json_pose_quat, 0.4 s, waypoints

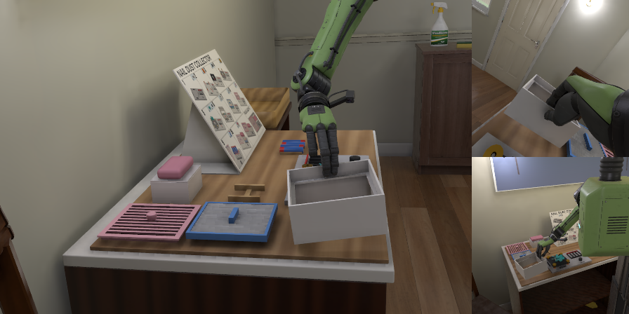R 305 -436 888, 31 26 -91, 80 45 40, 0, tips 15 41 124, 23 54 125, 7 54 126, -11 43 56. Base. Camera 1222 24 1238, -76 -57 -30, -58 81 -6
{"arm": {"position": [0.305, -0.436, 0.888], "rotation": [0.069, 0.488, 0.848, 0.196], "gripper": 0.000, "thumb": [0.015, 0.041, 0.124], "index": [0.023, 0.054, 0.125], "middle": [0.007, 0.054, 0.126], "ring": [-0.011, 0.043, 0.056]}, "base": [0.000, 0.000, 0.000]}

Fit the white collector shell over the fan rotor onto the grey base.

{"arm": {"position": [0.305, -0.436, 0.918], "rotation": [0.069, 0.487, 0.848, 0.196], "thumb": [0.021, 0.079, 0.100], "index": [0.019, 0.033, 0.114], "middle": [0.004, 0.031, 0.111], "ring": [-0.011, 0.043, 0.055]}}
